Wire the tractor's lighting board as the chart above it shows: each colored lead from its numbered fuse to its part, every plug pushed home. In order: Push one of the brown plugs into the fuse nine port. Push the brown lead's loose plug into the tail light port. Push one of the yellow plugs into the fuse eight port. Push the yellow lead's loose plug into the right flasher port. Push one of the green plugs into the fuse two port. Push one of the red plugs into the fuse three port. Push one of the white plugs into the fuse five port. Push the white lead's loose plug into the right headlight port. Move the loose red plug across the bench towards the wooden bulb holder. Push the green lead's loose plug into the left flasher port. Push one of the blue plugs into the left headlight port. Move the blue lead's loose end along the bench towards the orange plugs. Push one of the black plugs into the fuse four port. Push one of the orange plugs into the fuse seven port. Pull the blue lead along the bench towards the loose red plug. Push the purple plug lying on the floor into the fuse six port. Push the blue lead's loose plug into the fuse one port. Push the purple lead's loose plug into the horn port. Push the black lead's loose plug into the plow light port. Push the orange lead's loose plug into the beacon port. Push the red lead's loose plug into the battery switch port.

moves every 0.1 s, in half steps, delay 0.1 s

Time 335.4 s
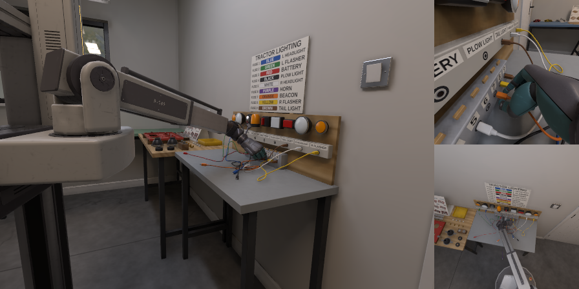C509 R561563525558578525541499409002t515532622i516561622m507536586r491531578l482532570e505521515

Ri499503500
Ri499504501
hold
hold
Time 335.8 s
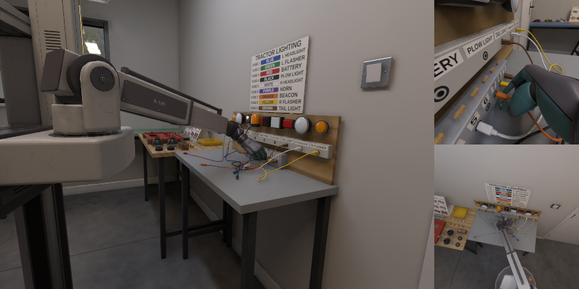C509 R561563525558578525541499409004t515532622i515564622m507536586r491532578l482532570e505521516

Ri500498500
Ri500496499
Ri500495499
Ri500497499
Ri499503500
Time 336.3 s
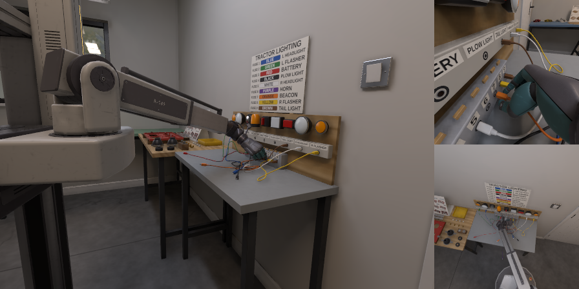C509 R561563525558578525541499409002t515532622i516560622m507536586r491532578l482532570e505521516

hold
Ri499504501
Ri499503501
hold
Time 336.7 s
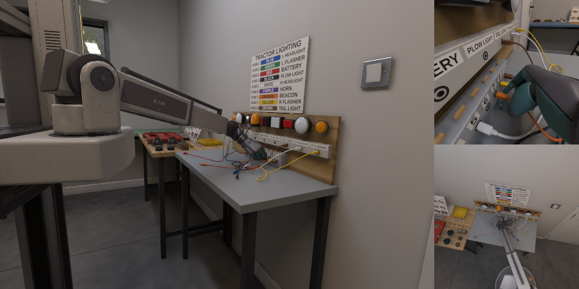C509 R561563525558578525541499409003t515532622i516564622m507536586r491532578l482532570e505521516

Ri500498500
Ri500495499
Ri500495499
Ri500497499
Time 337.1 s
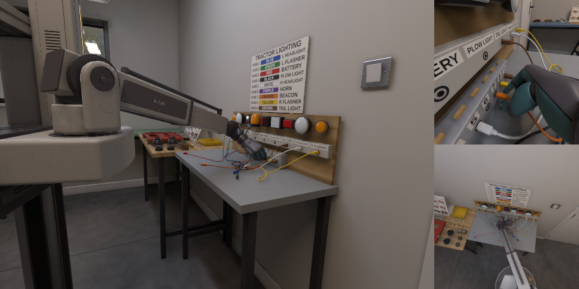C509 R561563525558578525541499409002t515532622i516561622m507536586r491532578l482532570e505521516

Ri500502500
Ri499503501
Ri499504501
hold
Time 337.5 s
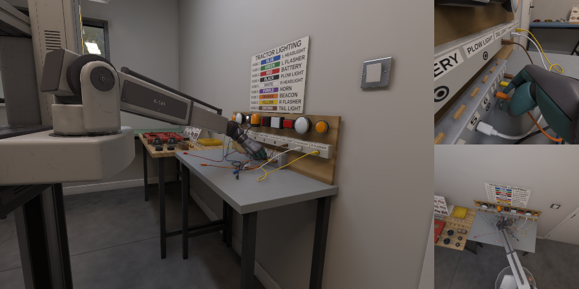C509 R561563525558578525541499409003t515532622i516563622m507536586r491532578l481532570e505521516

Ri500498500
Ri500496499
Ri500495499
Ri500497499
Ri499503500
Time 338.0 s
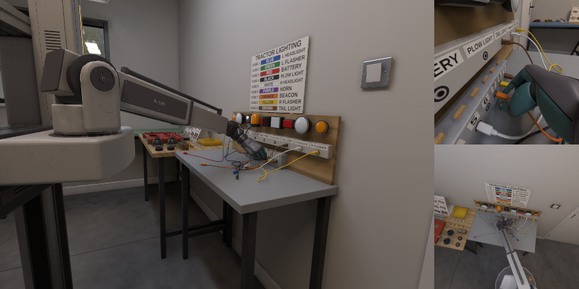C509 R561563525558578525541499409002t515532622i516560622m507536586r491532578l482532570e505521516

hold
Ri499504501
Ri499503501
hold
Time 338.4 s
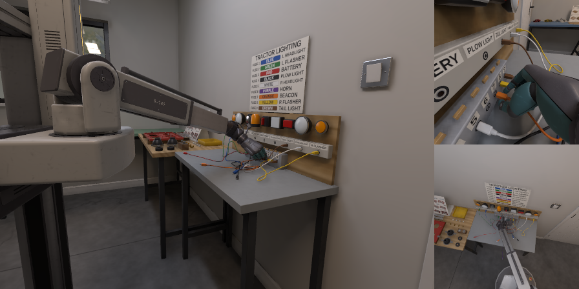C509 R561563525558578525541499409004t515532622i515565623m507536586r491532578l482532570e505521516

Ri500498500
Ri500495499
Ri501495499
hold
Ri499502500
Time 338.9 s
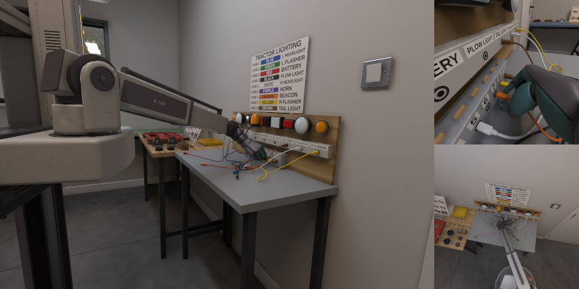C509 R561563525558578525541499409002t515532622i516561622m507536586r491532578l482532570e505521516

Ri499504501
hold
hold
Ri500498500
Ri500496499
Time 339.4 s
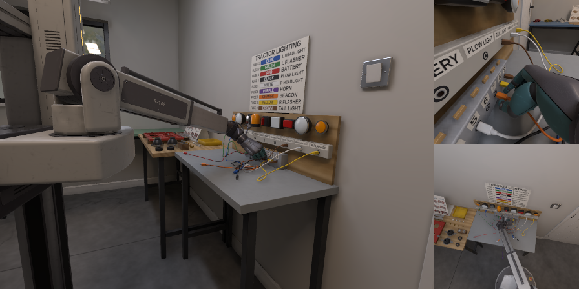C509 R561563525558578525541499409004t515532622i515564622m507536586r491532578l481532570e505521516

Ri500495499
Ri500497499
Ri499503500
hold
Ri499504501
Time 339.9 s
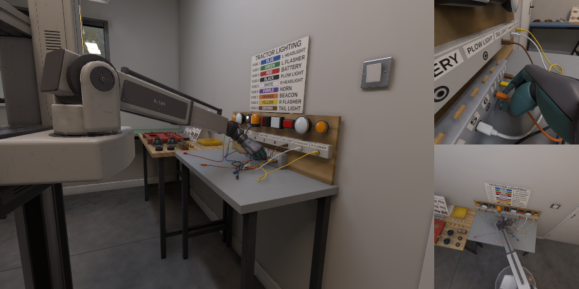C509 R561563525558578525541499409002t515532622i516561622m507536586r491532578l482532570e505521515

Ri499503501
hold
Ri500498500
Ri500495499
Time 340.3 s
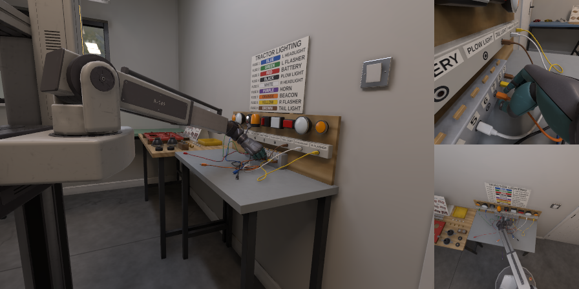C509 R561563525558578525541499409004t515532622i515566623m507536586r491532578l482532570e505521516

Ri501495499
hold
R504500501i499502500
R507500505i499504501
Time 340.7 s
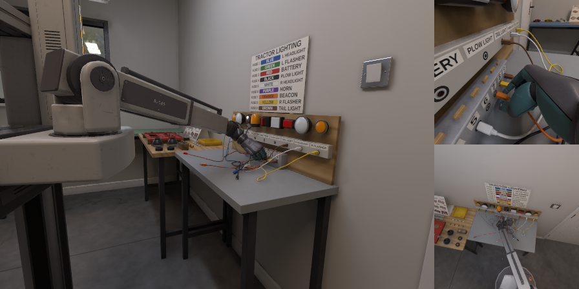C509 R561563525558578525541499409002t515532622i516561622m507536586r491532578l482532570e505521516

R508502506
R507502507
R504500508i500498500
R502500508i500496499
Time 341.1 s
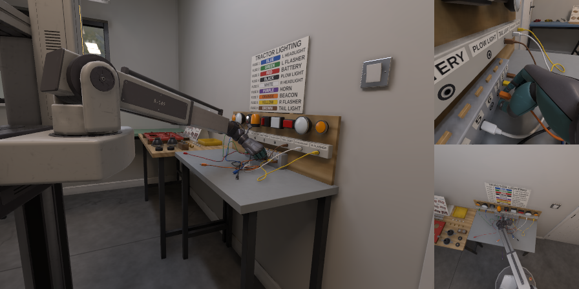C509 R562563526558578525541499409004t515532622i515565623m507536586r491532578l482532570e506522517

R502500504t501503499i501497499
R504500501t502514495i503484496m500499498r500499497l501500498
R507500497t503526489i505471491m500498496r500499496l502499496
R505500496t504531483i507463484m500498496r500499496
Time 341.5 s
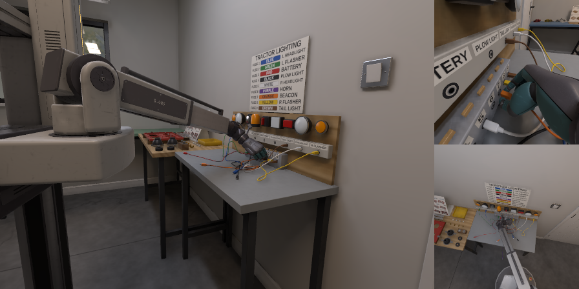C509 R563564527558578525541499409000t516539619i516563622m507536585r491531577l482532569e507522518

R504500498t504526485m500498496r500499496l502499496
Rt504528484i507465484m500498496r500499496l501499496
Rm500498496r500499496l501499496
Rm500499496r500499496l501500496
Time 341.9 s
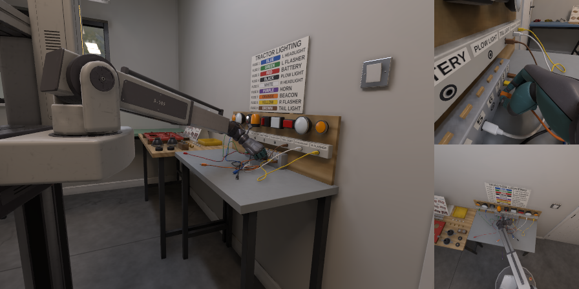C509 R563564526558578525541499409000t516541619i516561622m507534581r492530573l483531564e507522517

Rm500499496r500499496l501500497
R504500501t501515493i503481494m500500499r500500499l500500499
R504502501t500499500i500499500m500500502r500501502l500500502
R506502499i500501500
R505502496l500500502
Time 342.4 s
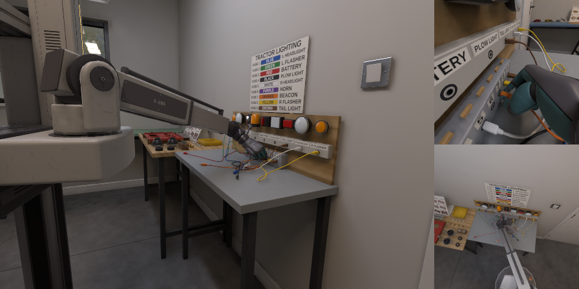C509 R563564527558578525541499409000t516539620i516563622m507533579r492530572l483530562e507522517

R503500495t500499500
R502498494i500501500
R499498494t501498499i500503500
R495498494
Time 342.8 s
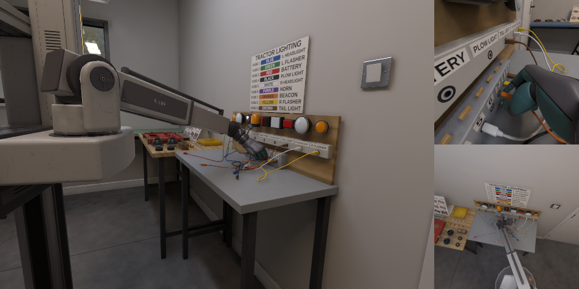C509 R563564526558578526541499409000t516537620i516563622m507533580r492530572l483530562e507522517

R492498494i500501500
R490496493i500499500
R493498495
Rt499497501m500501502r500500502l500501502
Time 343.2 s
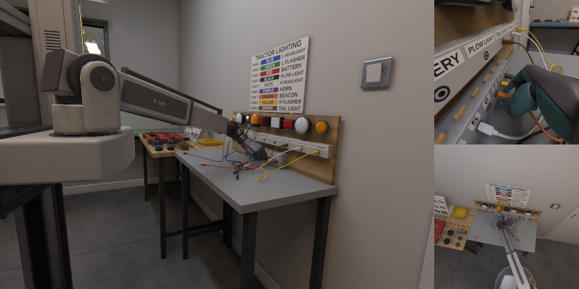C509 R561563525558578526541499409000t517536619i516565622m507533580r492530572l483530562e505521516

R501500498t498495503i499504500m500503507r499501506l499502508
Rt499498503i499500500l499502508
R499498497t499501502i499500500
Rt500504500i500499500
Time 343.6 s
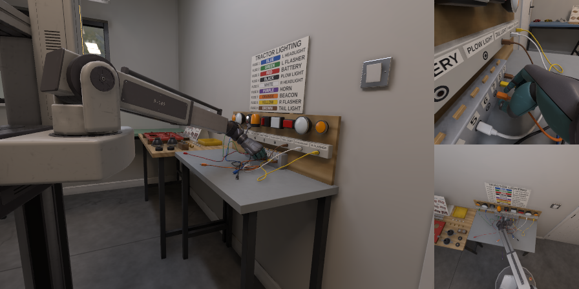C509 R561563525558578526541499409004t515532622i515566623m507536586r491531578l482532569e505521516

Rt500505500i500499500
Rt500504500i500499500
Rt500503500
Rt500498500i500498500
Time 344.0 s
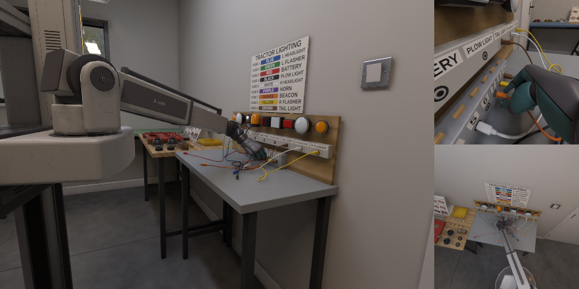C509 R561563525558578526541499409000t515537622i515565623m507536587r491531579l482532570e505521515

Rt500498500i501497500
Ri501496499
Ri501495499
Ri500497500
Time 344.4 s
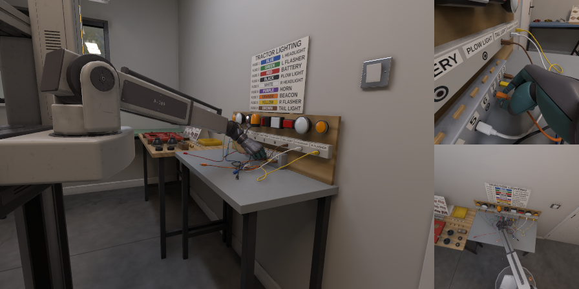C509 R561563525558578525541499409000t515535622i516561622m507536587r491531579l482532570e505521515

Rt501507498i500501500m500500499r500500499
Rt502521491i502487496m500499496r501499496l501500498
Rt504531483i505473489m500498496l501499496
Rt505530482i506468485m500498496r500499496l502499496
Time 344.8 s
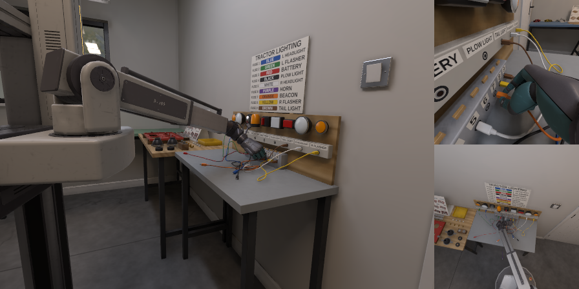C509 R561563525558578526541499409000t515539621i516561622m507536585r491531577l482532569e505521515

R501500498t504530483i506468485m500498496r500499496l502499496
Rm500498496r500499496l501500496
R503500499m500498496r500499496l501499496
Rm500499496r500499496l501499496
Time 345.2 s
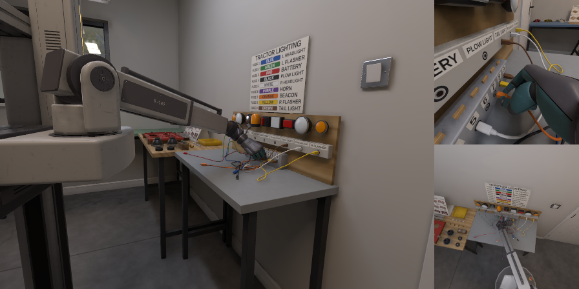C509 R561563525558578525541499409000t515540621i516560622m507534582r492530573l484531563e505521515

R501500498m500499496r500499496l501500496
Rm500499496r500499496
R502500501m500499496r500499496
R505500503m500499496r500500496l500500499
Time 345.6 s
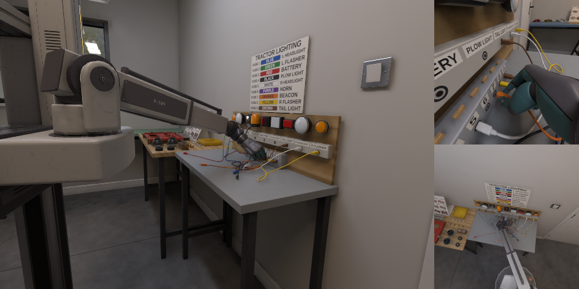C509 R561563525558578525541499409000t515540621i516560622m506533577r492528568l484531558e505521515

R508500506m500499496r500500496l500500499
R511502508t505529483i506468485m501499496
R512502511
R511502512t506528484m500500497r500500497
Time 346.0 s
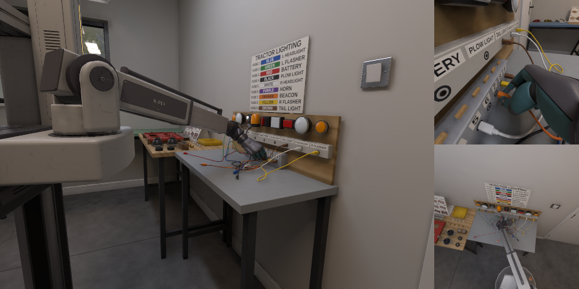C509 R561563525558578525541499409000t514541620i516561622m507532573r492528566l484531557e506521516

R510502514500498500500
R510504510
R513504506t506526486i506467486m500500499r500501498
R513504502
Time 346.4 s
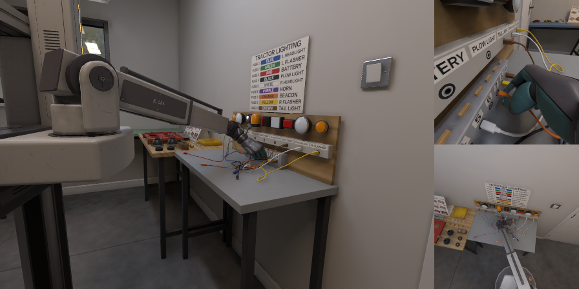C509 R562563526558578525541499409000t513542620i516562622m507532571r492528565l484531556e506521518

R513502502i507465484
hold
R510502502
hold
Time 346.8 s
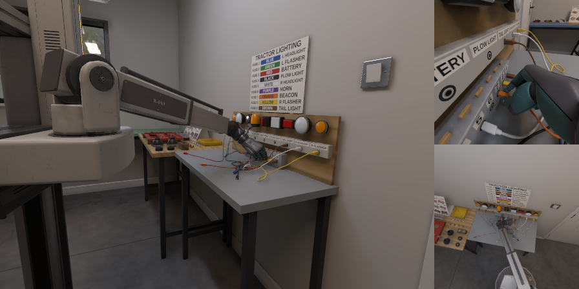C509 R562563526558578525541499409000t513541620i516562622m507532570r492529564l484531556e507521517

hold
R509502501
hold
R509500504
R509500508t508526486
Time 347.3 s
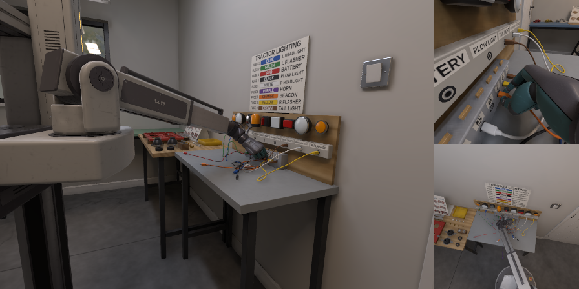C509 R563563526558578525541499409000t513541620i516561622m507532570r492529564l484531556e507521517

R510502507
R510504502i506466485
hold
Ri507465484
hold
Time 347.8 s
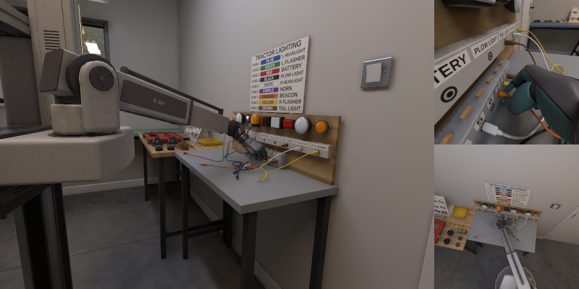C509 R563563526558578525541499409000t513541620i518562622m507532570r492529564l484531556e507521517

Rt508525487i506468486
Rt506519491i504475491
R508502503t502507498i501491498r500500499l500500501
R506502502t500499500i499500500r500500501l499500500
R506502499i498500500r499500500l501500500
R502502497r500500499l501500500
R501500496t500499500i500501500r500500499
R497496493t500498499i500503500
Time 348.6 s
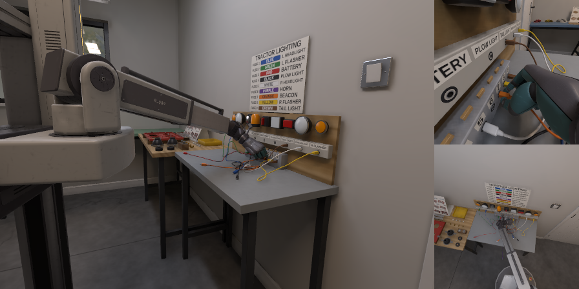C509 R563563526558578525541499409000t513539620i516563622m507532570r492529565l484531556e507521517

R487482491t500497499i500503500
R471466489500498500500
R449450493497488501500t501498500i500499500m500500502r500500501l500500502
R432438499496480499500t501494502i499501500m500501508r500500505l500500506
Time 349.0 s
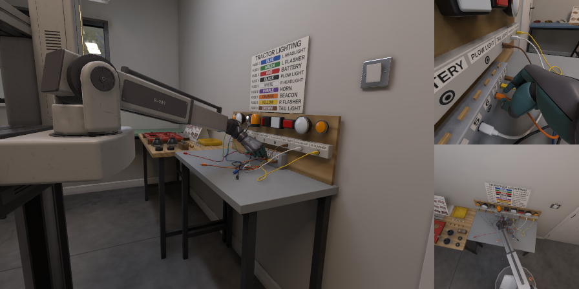C509 R560559525557578526542499409000t513536620i516566623m507532570r493529565l484531556e504518515

R422438507494472501500t501492502i499503500m500501506r499502509l499501510
R417446518494466501500i499503500m499502510l499501507
R421460526494464501500t501496501i500501500m499502506r499500505
R422474531494464501500m500502505r500501503l500501502
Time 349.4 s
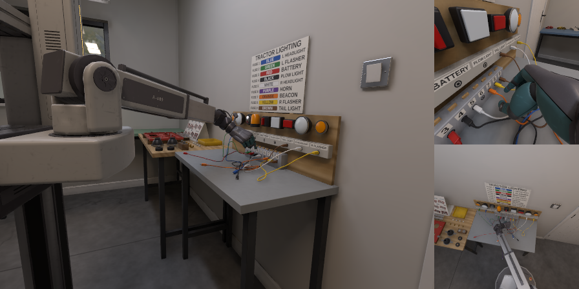C509 R543547527551579533559496419007t514529621i515568623m507533578r492530573l482531564e487507509

R424488535494464501500m500501503r500501504l500501506
R429498536493464500500m500501503
R432510535493462500500m500501503
R433522536494462501500m500501503
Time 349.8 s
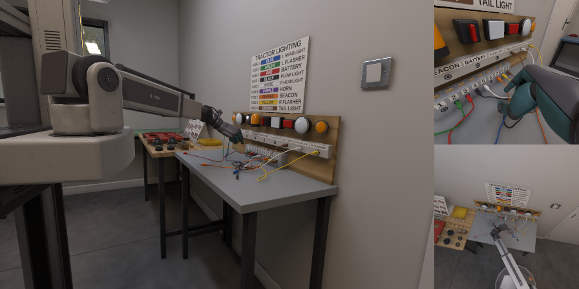C509 R524544535540581542580492440010t514527622i515568623m506535584r492531578l482532570e470505505

R437534534496464502500
R443542529494466501500
R456542521494470501500
R468542514496476502500
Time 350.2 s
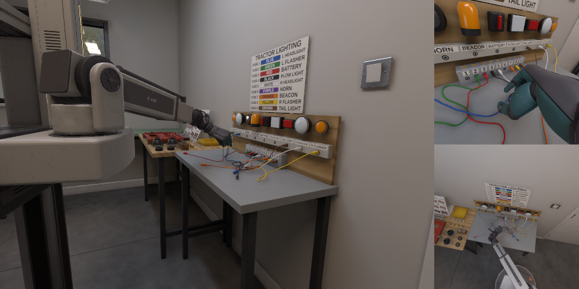C509 R512550542530583547591490461010t514527622i515568623m506536587r492531579l482532570e463509503

R480534508499484502500
R491526503499490502500
R498514499
hold
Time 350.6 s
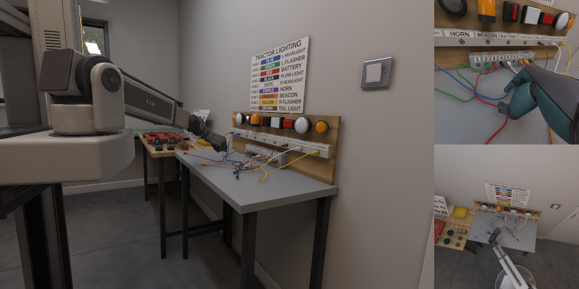C509 R506558544523584548596489474010t514527622i515568623m506536587r492531579l482532570e460515501

hold
hold
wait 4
R508496496500494500500t500503500i500498500
R512494494498486499500t501504499r500500499
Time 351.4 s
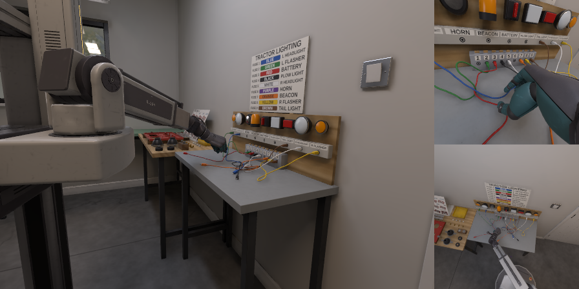C509 R506559544522584549596490474010t514527622i515568623m506536587r492531579l482532570e460515501

R515492489496478499500t502513496i502489498m500499497r500499497l501500498
R517494485493472500500t500501500i500499500m499500500r500500499l500500501
R523496482491468499500t500504499i500495499m500500499r500500499l500501500
R524496480491466499500t499495502i499506501m500501502r500500501l500501502
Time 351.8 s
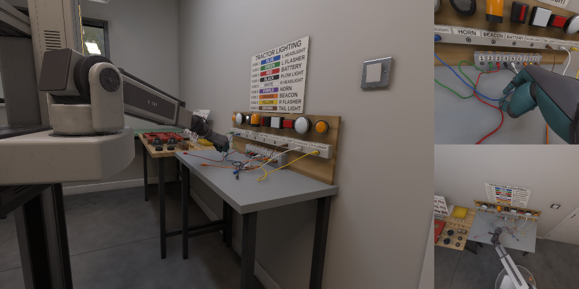C509 R509558542514587548599488491000t516534621i516562622m506536586r492531578l482532570e466513493

R524496480493466500500i500503500
R526498479493468500500l500500501
R525498481492468497500
R525498481492468497500t500499500
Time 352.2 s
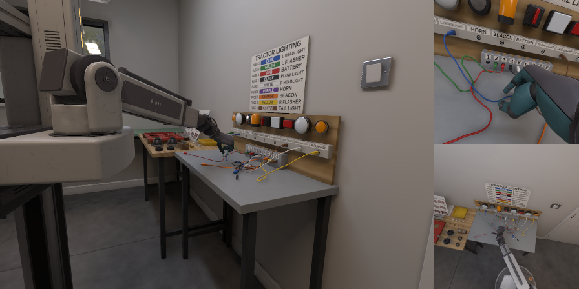C509 R513557538505589545598488513005t515531622i516565622m506537587r492531579l482533570e473512487

R523500482493470500500
R521502483493472500500
R520504485494472498500
R519504487494472498500
